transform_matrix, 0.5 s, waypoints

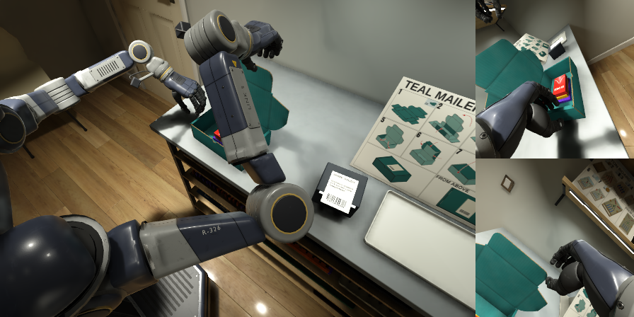R 628 -76 1163, 42 6 -91, 89 17 42, 28, tips 15 26 124, 21 68 125, 4 69 125, -13 69 121, -28 71 109. L 543 138 922, 6 -17 -98, -34 92 -18, 26, tips 15 -26 124, 21 -67 125, 4 -67 125, -12 -68 121, -28 -70 109. Base. Camera 184 -419 1505, 43 41 -80, 67 -74 -3
right matrix: -0.180 0.889 0.420 0.628 0.983 0.172 0.057 -0.076 -0.021 0.424 -0.906 1.163; gripper: 0.028; thumb: 0.015 0.026 0.124; index: 0.021 0.068 0.125; middle: 0.004 0.069 0.125; ring: -0.013 0.069 0.121; little: -0.028 0.071 0.109
left matrix: -0.938 -0.339 0.064 0.543 -0.345 0.923 -0.169 0.138 -0.002 -0.181 -0.984 0.922; gripper: 0.026; thumb: 0.015 -0.026 0.124; index: 0.021 -0.067 0.125; middle: 0.004 -0.067 0.125; ring: -0.012 -0.068 0.121; little: -0.028 -0.070 0.109
base: 0.000 0.000 0.000

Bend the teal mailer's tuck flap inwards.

right matrix: -0.010 0.867 0.498 0.668 1.000 0.010 0.003 0.007 -0.002 0.498 -0.867 1.154; gripper: 0.027; index: 0.021 0.067 0.126
left matrix: -0.938 -0.343 0.058 0.543 -0.348 0.923 -0.164 0.140 0.003 -0.174 -0.985 0.922; gripper: 0.027; index: 0.021 -0.068 0.125
